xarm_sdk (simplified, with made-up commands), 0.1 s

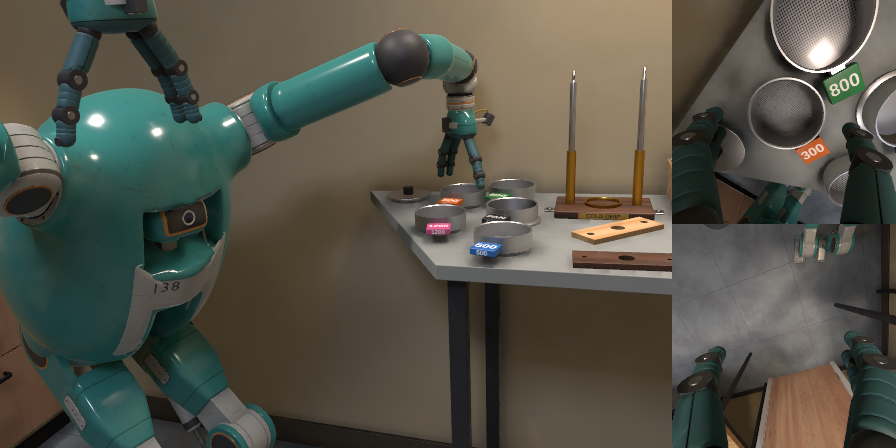R 402 -250 315, 0 0 -100, 0 100 0, 126, tips 0 -75 146, 12 74 147, -12 74 147. L 357 609 64, 0 1 -100, 83 -56 -1, 126, tips 0 75 145, 12 -74 147, -12 -74 146. Base. Camera 969 -656 382, -58 76 -28, 80 59 -8
right.set_servo_cartesian([402.2, -249.9, 315.4, 180.0, 0.0, 180.0])
right.set_gripper_position(850)
right.move_thumb(0.0, -74.9, 145.6)
right.move_index(11.5, 73.6, 146.7)
right.move_middle(-11.5, 73.6, 146.7)
left.set_servo_cartesian([356.8, 608.6, 64.4, -179.7, -0.3, 56.2])
left.set_gripper_position(850)
left.move_thumb(0.0, 75.0, 145.4)
left.move_index(11.5, -74.2, 146.7)
left.move_middle(-11.5, -73.9, 146.3)
base.move(0.0, 0.0, 0.0)

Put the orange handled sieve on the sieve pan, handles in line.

left.set_servo_cartesian([357.7, 609.1, 57.4, -179.7, -0.3, 57.7])
left.set_gripper_position(805)
left.move_thumb(0.0, 66.0, 145.3)
left.move_index(11.5, -65.2, 146.7)
left.move_middle(-11.5, -64.9, 146.3)
